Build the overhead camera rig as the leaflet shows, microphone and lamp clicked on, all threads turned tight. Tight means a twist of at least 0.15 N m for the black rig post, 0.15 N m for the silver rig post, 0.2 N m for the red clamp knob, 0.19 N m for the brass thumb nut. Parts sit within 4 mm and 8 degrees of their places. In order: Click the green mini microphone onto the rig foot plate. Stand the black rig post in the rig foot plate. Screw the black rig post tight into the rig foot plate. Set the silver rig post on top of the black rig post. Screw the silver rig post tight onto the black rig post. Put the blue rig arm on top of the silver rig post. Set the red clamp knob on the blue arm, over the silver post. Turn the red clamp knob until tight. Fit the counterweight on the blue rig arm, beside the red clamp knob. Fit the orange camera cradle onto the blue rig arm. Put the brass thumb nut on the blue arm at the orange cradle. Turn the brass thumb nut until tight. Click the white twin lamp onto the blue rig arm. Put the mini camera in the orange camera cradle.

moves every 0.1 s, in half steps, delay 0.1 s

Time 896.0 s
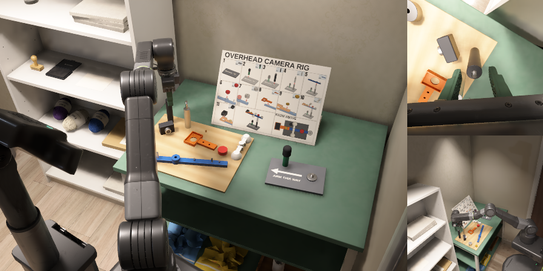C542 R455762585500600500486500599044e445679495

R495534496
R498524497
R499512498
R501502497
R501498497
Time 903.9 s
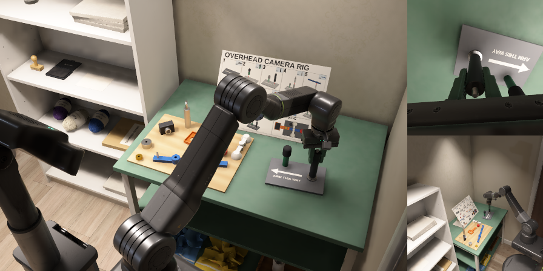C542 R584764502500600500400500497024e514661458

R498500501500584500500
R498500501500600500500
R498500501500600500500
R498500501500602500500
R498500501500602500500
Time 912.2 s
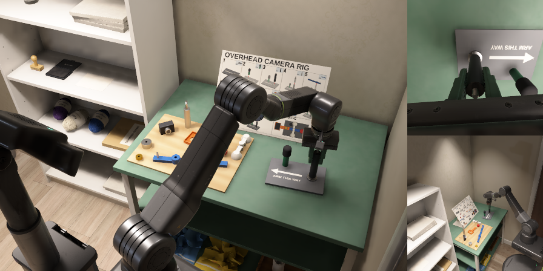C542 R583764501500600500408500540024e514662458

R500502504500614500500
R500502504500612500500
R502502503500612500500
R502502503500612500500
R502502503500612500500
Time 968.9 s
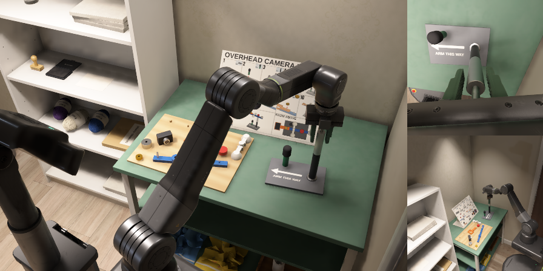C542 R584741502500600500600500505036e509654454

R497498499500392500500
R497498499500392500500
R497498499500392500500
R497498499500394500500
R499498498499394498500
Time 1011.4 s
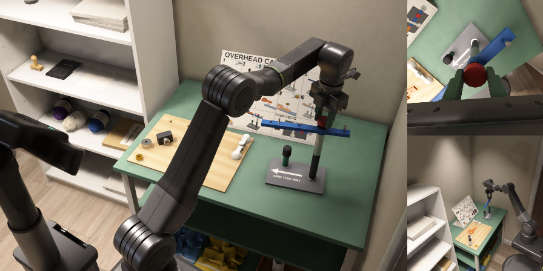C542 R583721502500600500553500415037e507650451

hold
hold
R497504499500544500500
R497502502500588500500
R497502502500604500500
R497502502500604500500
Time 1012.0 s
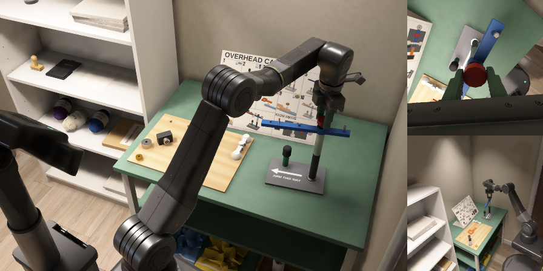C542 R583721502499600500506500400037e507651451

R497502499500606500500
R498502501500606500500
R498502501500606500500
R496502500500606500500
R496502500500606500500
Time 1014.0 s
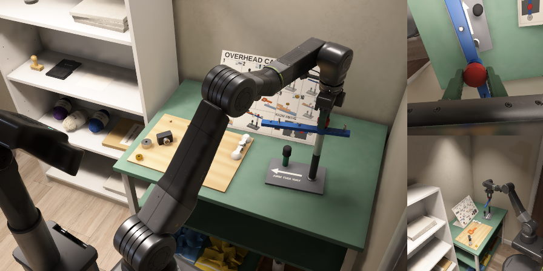C542 R584722502500600499565500576037e507651452

R497502499501606502500
R496502500500606500500
R496502500500606500500
R496502500500606500500
R496502500500606500500
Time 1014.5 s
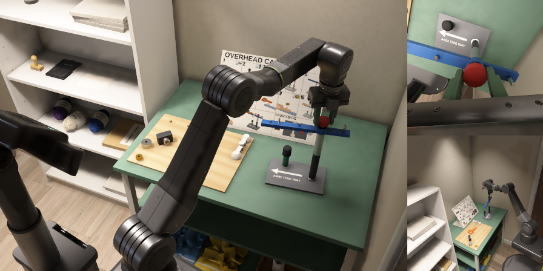C542 R583722502500600499599500489037e507651451

R496502500500598500500
R497502499501562502500
R497502499501524502500
hold
hold
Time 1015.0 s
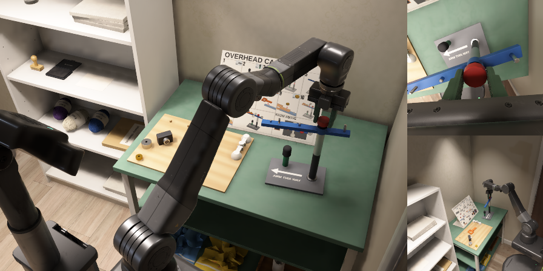C542 R583722502499600500584500445037e507651451

R496502500500500500511
hold
hold
hold
R499498498500494500500
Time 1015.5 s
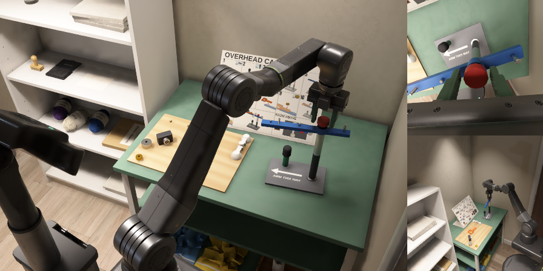C542 R583722502499600499584500446048e507651451

R499498498500458500500
R499498498500418500500
R497498499500400500500
R497498499500398500500
R497498499501396502500
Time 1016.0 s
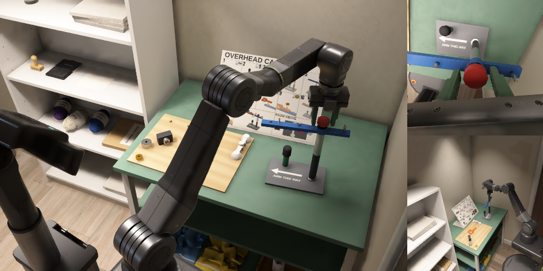C542 R583722502500600499599500511048e507651452

R497498499501396502500
R499498498502396499500
R499496498502398499500
R497496499500398500500
R497498499500396500500
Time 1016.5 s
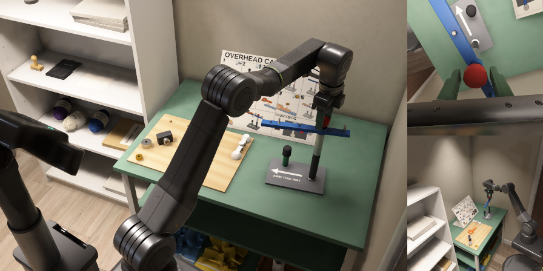C542 R583722502500600500547500588048e507651451

R497500499500396500500
R499498498500396500500
R497498499500396500500
R497498499500398500500
R497498499500398500500
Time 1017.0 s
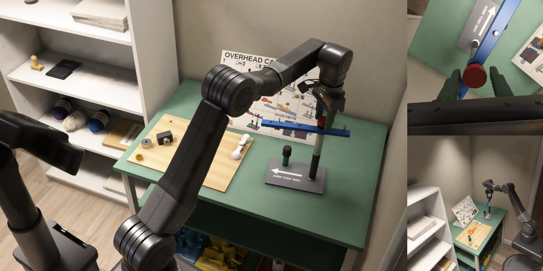C542 R583722502500600500454500589048e506650451

R499498498500396500500
R499498498500396500500
R497498499502398499500
R497498499502398499500
R497498499499396498500
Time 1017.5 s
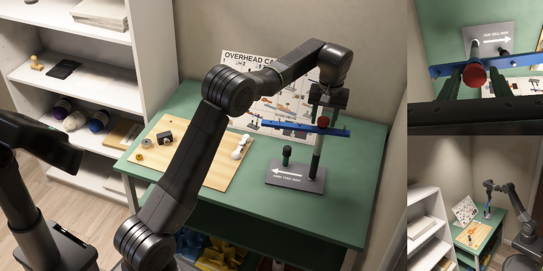C542 R583722502500600501401500514048e506650451

R497498499499396498500
R497498499500396500500
R499498498500396500500
R499498498500398500500
R497498499500398500500
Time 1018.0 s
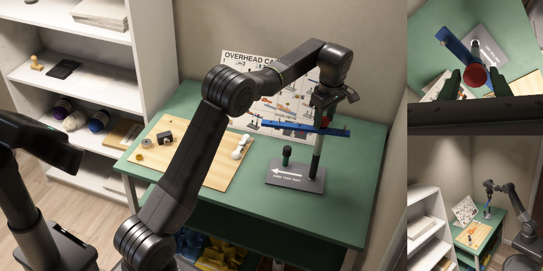C542 R583722502500600500426500433048e506650451

R497498499500396500500
R497498499500396500500
R497498499500404500500
R497498499500440500500
R497498499502478499500
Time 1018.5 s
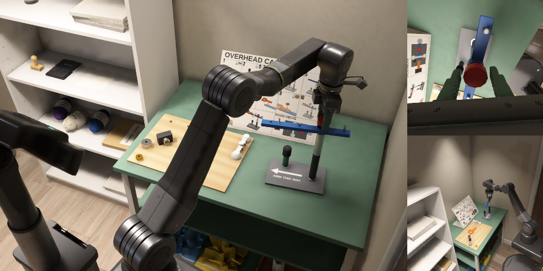C542 R583722502499600500509500400048e507651451

hold
R499496498500500500460
R499498498500500500460
R499500498500500500460
R497498499500500500460
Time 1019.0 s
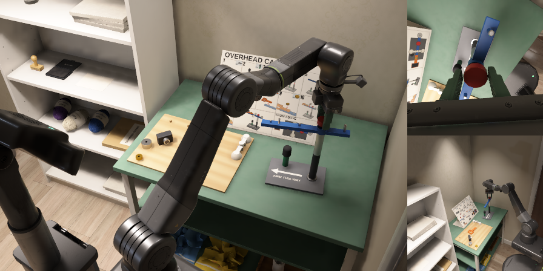C542 R583722502499600500511500401037e507651451

R498498501499500498490
R497498499499500498490
R497498499500502500490
hold
hold
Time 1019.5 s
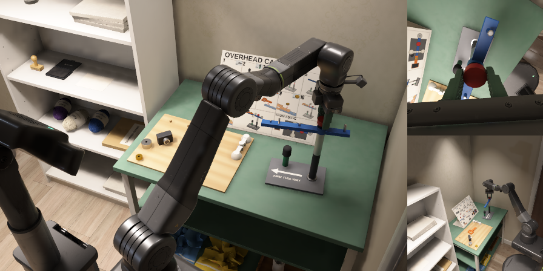C542 R583722502500600500511500401036e507651451

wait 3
R497498499500542500500
R497500499500584500500
R497500499500602500500
R497502499500604500500
R497502499498604501500
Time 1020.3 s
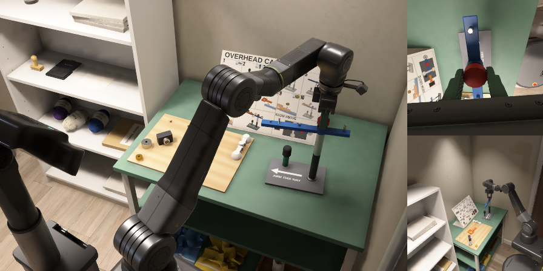C542 R583722502500600500453500412036e506650451

R497502499498602501500
R497502499498602501500
R497502499498604501500
R497502499498604501500
R497502499501604502500
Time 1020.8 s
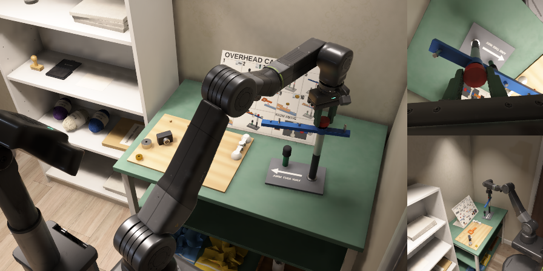C542 R584722502500600500401500488036e507651451

R496502500501604502500
R496502500499604503500
R496502500501604502500
R496502500501604502500
R496502500501602502500
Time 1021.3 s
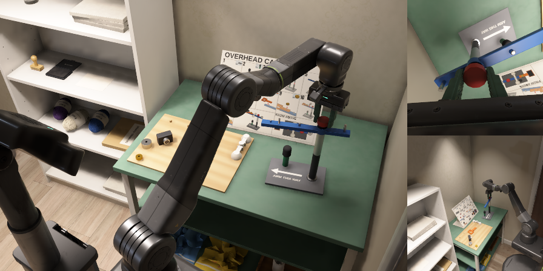C542 R584722502501600500427501568036e506650451

R496502500501602502500
R496502500501604502500
R496502500501604502500
R496502500501604502500
R496502500503604501500
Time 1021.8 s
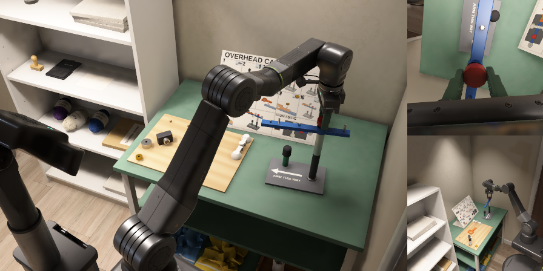C542 R584722502500600499524501597036e507651452

R496502500503604501500
R497502502503602501500
R497502502503602501500
R497502502502604499500
R497502502500604500500
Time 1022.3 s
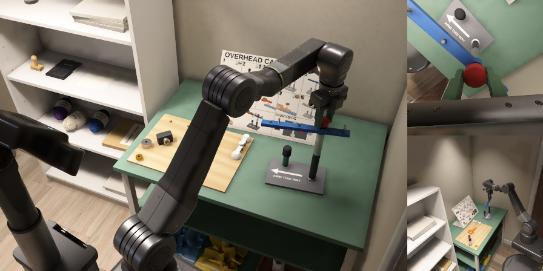C542 R583722502500600500593500536036e507651452

R498502501500604500500
R498502501502604499500
R496502500502596499500
R497502502500560500500
R498502501500522500500
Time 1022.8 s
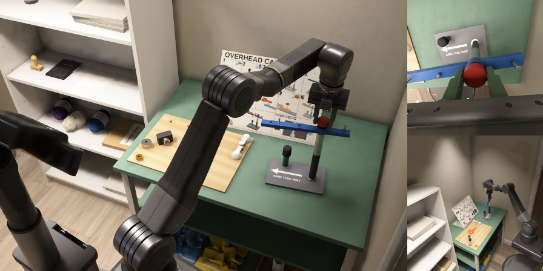C542 R583722502500600500589500454036e507651451

hold
hold
R498502501500500500512
hold
hold
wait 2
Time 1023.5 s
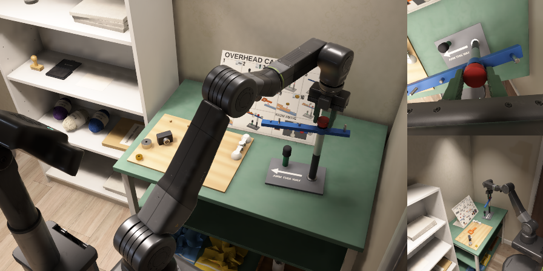C542 R583722502499600500583501445046e507651452

R496498498
R496496498502492499500
R497496499502456499500
R499498498500418500500
R499498498500400500500
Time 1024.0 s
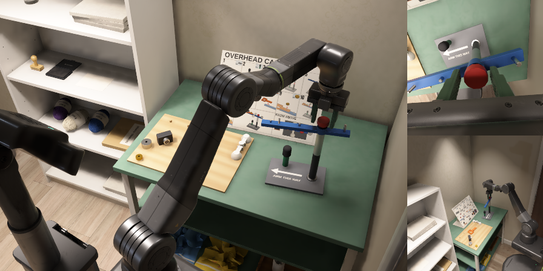C542 R583722502500600500594501465048e507651451

R497498499500396500500
R497498499500396500500
R497498499500398500500
R499498498502398499500
R497498499502396499500
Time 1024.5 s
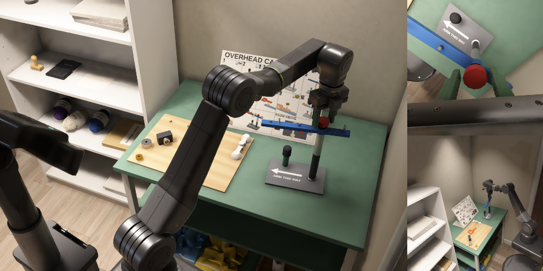C542 R583723502499600500583501556048e507651451

R496498498500396500500
R497498499500396500500
R499498498500396500500
R499498498500396500500
R497498499500398500500
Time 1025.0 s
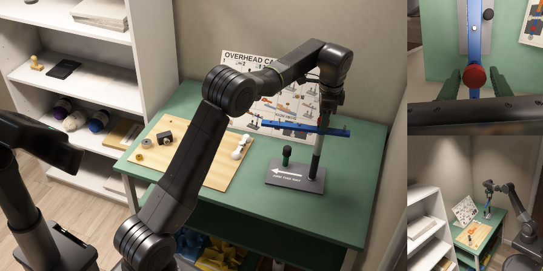C542 R583722502500600500500500600048e507651451

R497498499500398500500
R497498499502396499500
R497498499502396499500
R499498498500396500500
R499498498500396500500
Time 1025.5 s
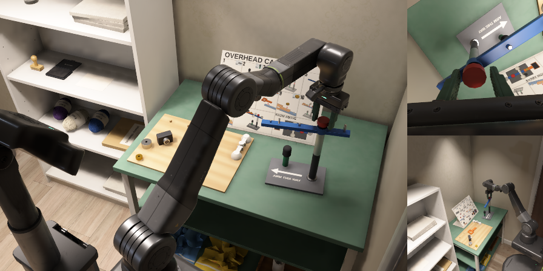C542 R583722502500600500418500557048e507651451

R497498499500398500500
R497496499500398500500
R497498499500396500500
R499498498502396499500
R499498498502396499500
